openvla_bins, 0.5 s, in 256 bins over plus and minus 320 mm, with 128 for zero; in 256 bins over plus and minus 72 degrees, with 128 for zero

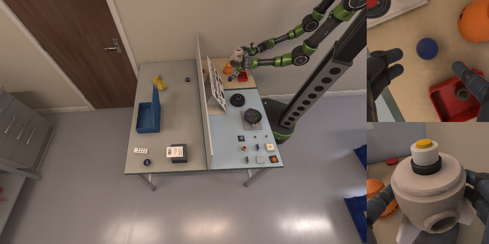R 530 -661 1623, -92 -5 39, 26 -83 49, 79, tips 0 -47 145, 12 49 146, -12 50 146. L 461 -434 1552, -28 35 90, 45 -78 44, 63, tips 0 40 145, 12 -40 146, -12 -40 147. Base. Camera 2003, -5 -52 -85

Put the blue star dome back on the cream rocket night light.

128 128 128 128 128 128 130 128 128 128 128 128 128 128 128 128 123 134 143 128 128 129 93 128 125 128 128 130 128 128 130 128 128 128 128
